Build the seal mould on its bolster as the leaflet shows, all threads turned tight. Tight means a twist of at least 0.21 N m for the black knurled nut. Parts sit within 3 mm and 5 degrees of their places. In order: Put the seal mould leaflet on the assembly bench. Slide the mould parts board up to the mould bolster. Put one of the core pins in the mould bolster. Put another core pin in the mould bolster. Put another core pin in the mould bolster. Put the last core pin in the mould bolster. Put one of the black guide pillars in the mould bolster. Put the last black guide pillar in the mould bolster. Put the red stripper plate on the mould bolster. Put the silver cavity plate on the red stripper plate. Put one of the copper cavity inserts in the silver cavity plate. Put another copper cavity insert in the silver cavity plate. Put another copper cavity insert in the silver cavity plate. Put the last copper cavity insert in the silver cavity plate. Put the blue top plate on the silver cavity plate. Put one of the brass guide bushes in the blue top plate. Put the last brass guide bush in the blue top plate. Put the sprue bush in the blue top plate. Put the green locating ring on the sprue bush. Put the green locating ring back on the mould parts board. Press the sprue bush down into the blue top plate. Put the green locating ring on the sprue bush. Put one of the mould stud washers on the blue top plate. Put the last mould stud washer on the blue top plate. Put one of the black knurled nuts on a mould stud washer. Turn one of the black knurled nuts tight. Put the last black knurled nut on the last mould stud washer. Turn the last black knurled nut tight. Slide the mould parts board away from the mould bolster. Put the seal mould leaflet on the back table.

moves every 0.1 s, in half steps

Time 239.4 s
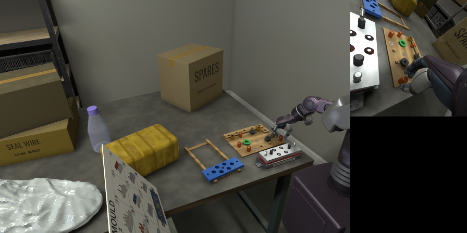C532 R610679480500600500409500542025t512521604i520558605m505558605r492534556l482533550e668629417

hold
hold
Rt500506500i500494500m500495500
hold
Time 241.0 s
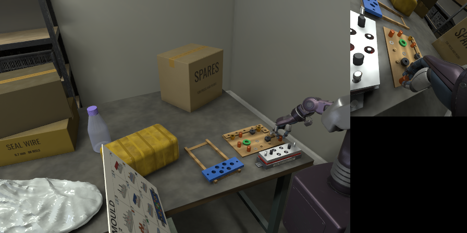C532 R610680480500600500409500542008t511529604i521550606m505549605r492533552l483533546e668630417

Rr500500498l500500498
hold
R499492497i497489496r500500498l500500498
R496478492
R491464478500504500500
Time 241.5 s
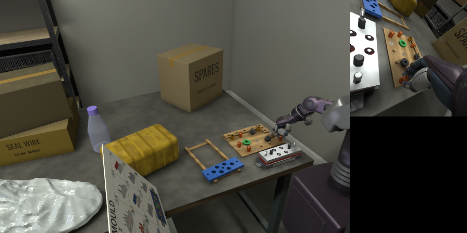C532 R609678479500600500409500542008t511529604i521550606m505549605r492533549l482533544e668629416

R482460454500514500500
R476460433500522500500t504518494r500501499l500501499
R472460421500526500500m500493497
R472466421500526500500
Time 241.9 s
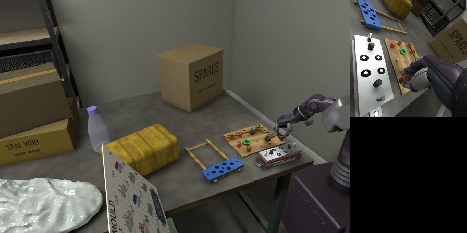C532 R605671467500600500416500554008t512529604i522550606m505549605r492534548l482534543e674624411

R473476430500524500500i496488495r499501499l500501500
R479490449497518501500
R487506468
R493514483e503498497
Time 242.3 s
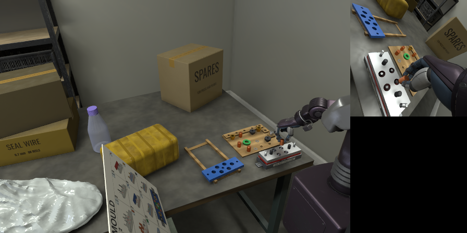C532 R601668456500600500423500564009t512529605i520551606m505549605r491535548l482534543e677622408

hold
hold
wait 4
R498500499
hold
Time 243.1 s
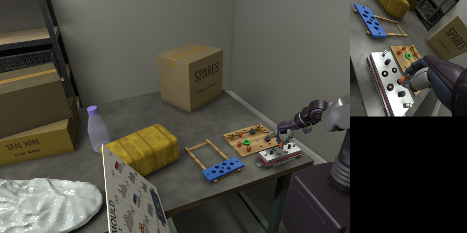C532 R601669456500600500423500564009t512529605i520551606m505549605r491535548l482534543e677622408

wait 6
Rt502518493m500494497r500501499l500501499
R498500499502500501500
hold
R501502498503502503500
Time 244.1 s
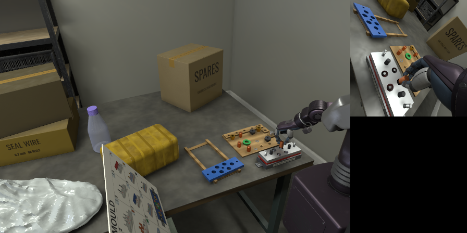C532 R601670456499600500423499564009t512529604i520551606m505549605r491536547l482535542e677622408

R501502496
R501502496501500503500
R499504497
R498506499502500501500
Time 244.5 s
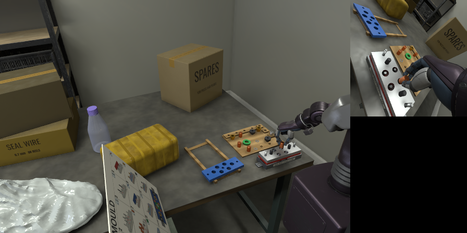C532 R601670456498600501423497564009t512529604i520551606m505549605r491536547l482535542e678623407

R498508499
R499508497
hold
hold
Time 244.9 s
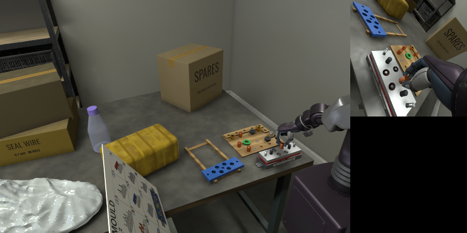C532 R601672456497600502424496564009t512529604i520551606m505549605r491536547l482535542e678623407

hold
R498498499
R498492499500502500500
R498490499500518500500
R499490497500536500500
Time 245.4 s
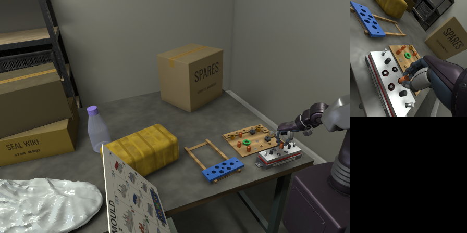C532 R601671456497600502427497568009t512529604i520551606m505549605r491536547l482535542e678623407

R497494495500554500500
R497494497500568500500
R496496499500574500500
R494498498502572501500e462478532
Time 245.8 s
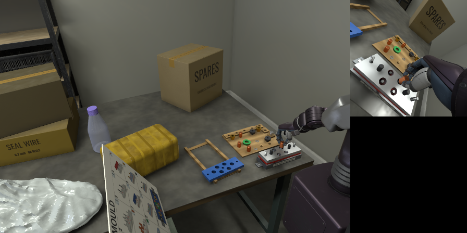C532 R601670455499600503463497593009t512529604i520551606m505549605r491536547l482535542e675622410

R495498496502556501500
R498498499500536500500e478472516
hold
R500498500500506500500
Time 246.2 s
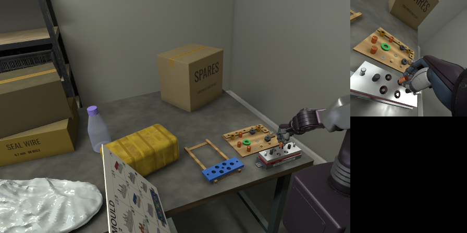C532 R601670455499600504491496600009t512529604i520551606m505549605r491536547l482535542e669617414

hold
hold
R497500497
hold
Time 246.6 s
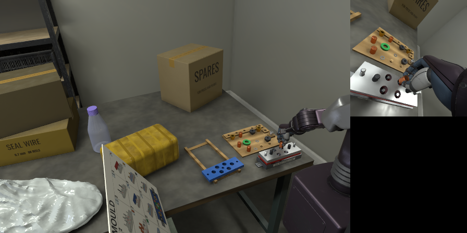C532 R601670455499600504492496600009t512529604i520551606m505549605r491536547l482535542e669617414

hold
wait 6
R501502498e501496498
R501506498501500498500e498490499
R499508497e500492500
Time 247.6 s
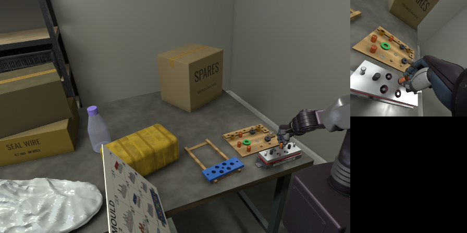C532 R601671455500600504492496600009t512529604i520551606m505549605r491536547l482535542e669617414

R499510497e500496500
Re498494499
R498502499
hold
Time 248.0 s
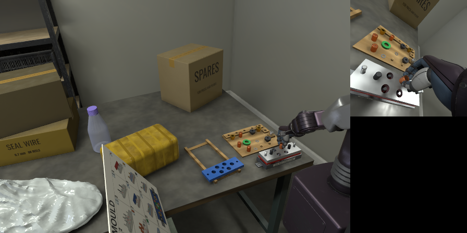C532 R601672455500600504492496600009t512529604i520551606m505549605r491536547l482535542e668615414

hold
hold
R501504498
R501508498
R498512499t501517494m500494498r500501500
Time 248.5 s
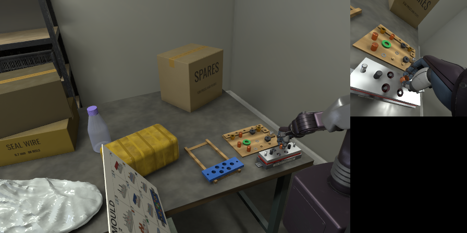C532 R601673455500600504492496600009t512529604i520551606m505549605r491536547l482535542e669616414

R498510499
R498506499
hold
hold
Rt501509497i499494498m500497498
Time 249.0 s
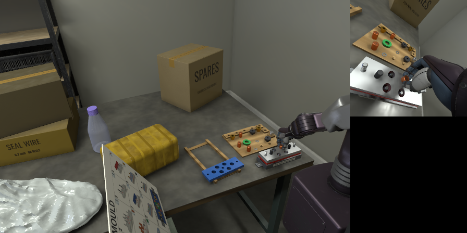C532 R601674455500600504492496600008t511529604i520550606m505549605r491536547l482535542e668617415

Rt501500500i500499500m500499500
Rt500498500i500502500m500502500
Rt500496500i499504500m500504500
Rt500495500i499504499m500506500r500500501l500500501
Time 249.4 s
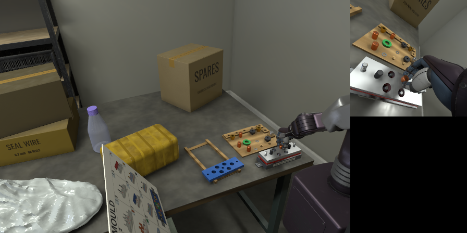C532 R601674455500600504492496600013t511527604i520554606m505552605r491536547l482535542e668617415

Rt501494500r500500503l500498504
Rt502495501m500502500r500499503l500499503
Ri501500500r500498506l500499503
Rt502497500i500499500r500499503
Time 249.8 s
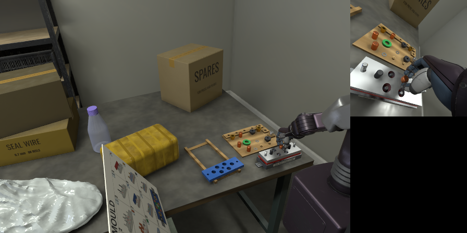C532 R601674455500600504492496600020t512523604i520556605m505556605r492535551l481534546e668617415

Rt502497500r500500503l501498503
Rr500500502
Rl501499502
Rt501499501
R496498499r500499501l500500501
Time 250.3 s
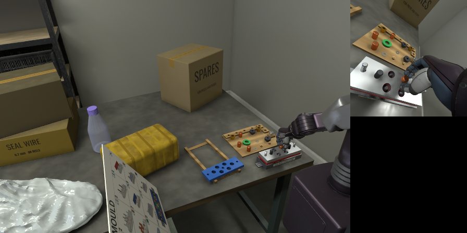C532 R601674455500600504492496600021t513522604i520555605m505556605r492534554l482532549e668617415

R491486501500496500500
R484474503500492500500i500501500e494480500
R480476504500480500500t500501500l500501501e499482497
R478488503500468500500t499502499e504490495
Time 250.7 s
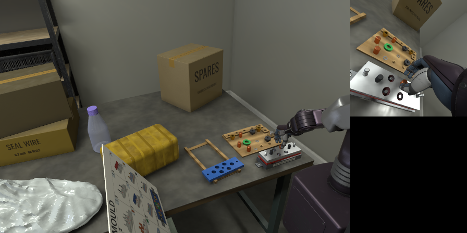C532 R599671456499600503487496599022t514521605i520556605m505556605r492534555l482532550e667614415

R477496505500462500500
R475500506501460498500m500501500
R470502507501458498500
R468502506500458500500t500499500
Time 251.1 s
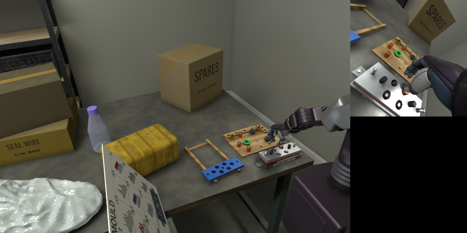C532 R594671457500600503461497592021t513523604i520556605m505556605r492534555l482533550e667614415

R468502506500460500500
R468502506500460500500i500501500
R468504506498460499500
R468504506498460499500e479492512
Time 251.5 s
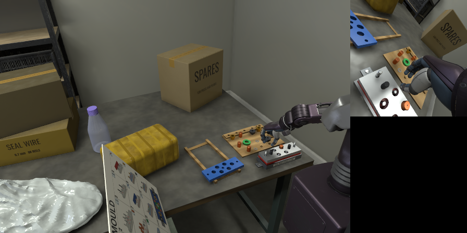C532 R588671459499600502436497577022t513522604i520556605m505557605r492534555l482533550e665614417

R468502506500460500500
R470502507501458498500t500499500m500501500
R470502507501458498500
R468504508500460500500
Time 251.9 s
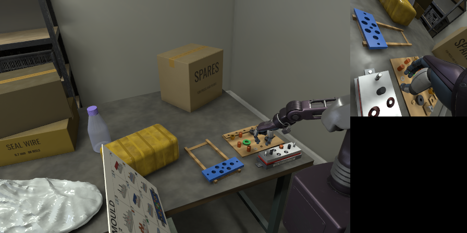C532 R582672460499600501417499555023t513522604i520557605m505557606r492534555l482533550e660614420

R468504508500460500500
R468504506501460498500i500501500
R471502505501458498500
R471502505500458500500
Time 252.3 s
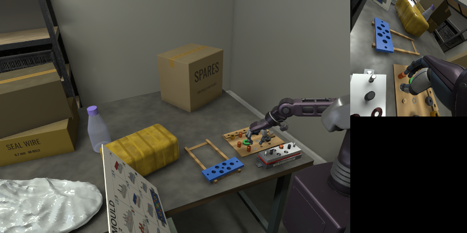C532 R575673462500600501404499529024t513521604i520557605m505558606r492534555l482533550e654619424

R475504504500462500500
R480506504500466500500t500499500
R484508503501476498500
R487510502501488498500
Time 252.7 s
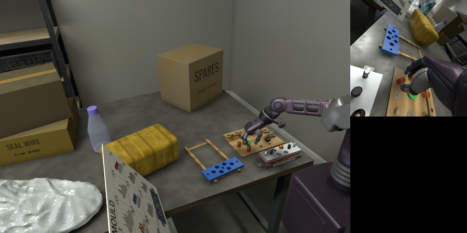C532 R571674463499600500400499503024t513521604i520558605m505558606r492534555l482533550e647624427

R489510501
hold
R498500499500500500500
R499500497
R499500497
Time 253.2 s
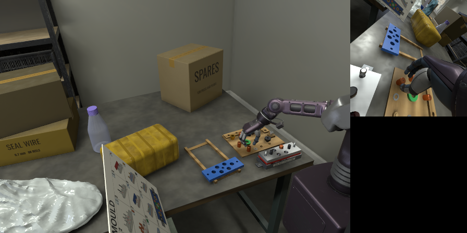C532 R569676464500600500400500500025t512520604i520558605m505558606r492534555l482533550e646625428

hold
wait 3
R498508499
R497518501
R497520501
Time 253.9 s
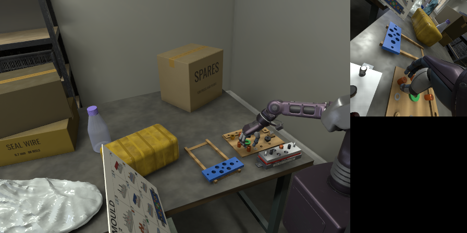C532 R569678464500600500400500500025t512520604i520558605m505558606r492534555l482533550e645626428

R498514499
R499506497e497498501
R499504497e497496501
hold
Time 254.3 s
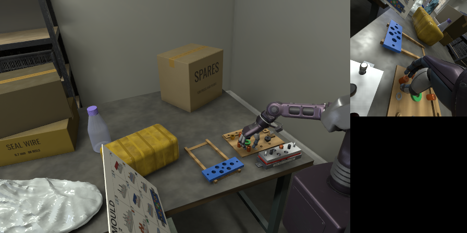C532 R569680464500600500400500500025t512520604i520558605m505558606r492534555l482533550e645627428

hold
Rt500504500i500495500m500494500
hold
Rt500504500i500495500m500494500
Rt500503500i500495500m500494499
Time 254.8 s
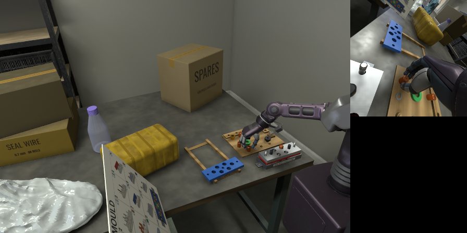C532 R569680464500600500400500500016t513524604i520553605m505552606r492534555l482533550e645627428

R499498497t500503500i500495500m500494499
Rt500503500i500495500m500495500
Ri500498499m500499499
Rt501510497i499496498m500498498r500500499l500500498
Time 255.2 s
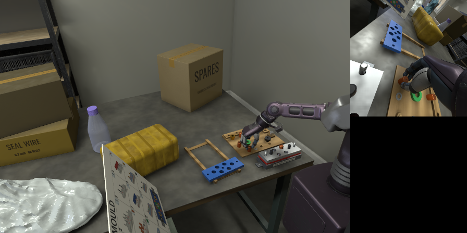C532 R569680464500600500400500500012t513524605i520550606m505547606r492534555l482533550e645627428

Rt502517494i499493497m500495497r500500497l501500498
Rt502518494i498492497m500494497
Ri498490496m499493497l501500498
Ri498489496r500500498
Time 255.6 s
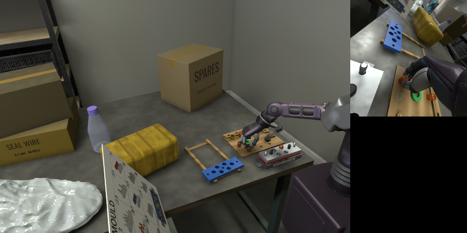C532 R569680464500600500400500500008t513528604i520551605m505547604r492534553l483533548e645627428

Rr500500498l500500498
Rm500496498r500500498l500500498
hold
Ri497488496r500500498l500500498
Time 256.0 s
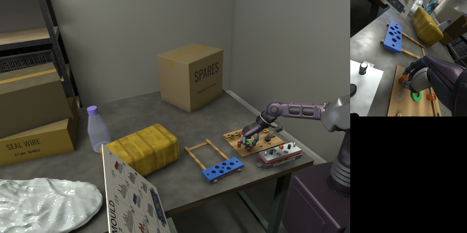C532 R569680464500600500400500500007t512528604i521551605m504544603r492533550l482533546e645627428

R501490498
R504478495
R514468490500506500500i497487495m501498500r500501499l500501499
R528466484500516500500
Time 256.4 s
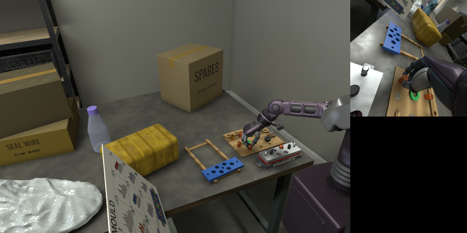C532 R570676463500600500400500502007t512529604i521551606m505544604r492534549l482533544e647625427

R544468477500526500500
R554472470500532500500
R559472467500532500500t503514495r500501499l500501499e568464460
R561474468500532500500
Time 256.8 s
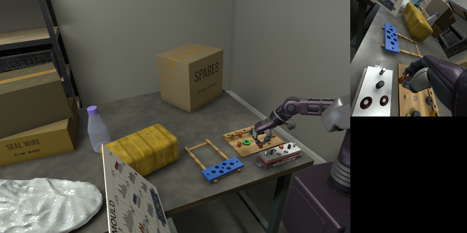C532 R581670458500600500403500522007t512529604i521551606m505545604r492534548l482534544e660618421

R554478470498532499500
R544486477498530499500
R531496483500520500500t504515495i496487495r499501499
R521510488501510498500
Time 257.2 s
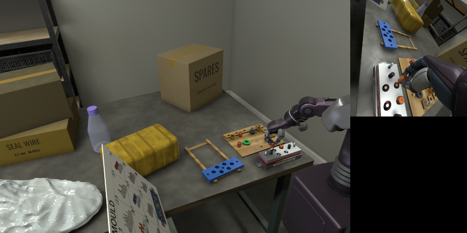C532 R591667453499600500409499541007t512529604i521551606m505544604r492535547l482535543e670615413

R511514493
hold
hold
hold
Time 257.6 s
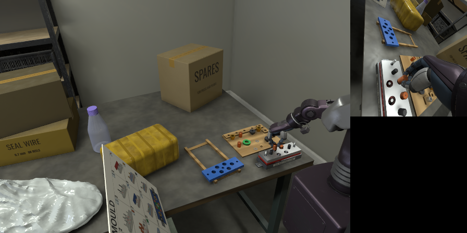C532 R593669453500600500409500543007t513528604i520551606m505544604r491536547l482535543e671616412

Rm500500499
hold
hold
hold
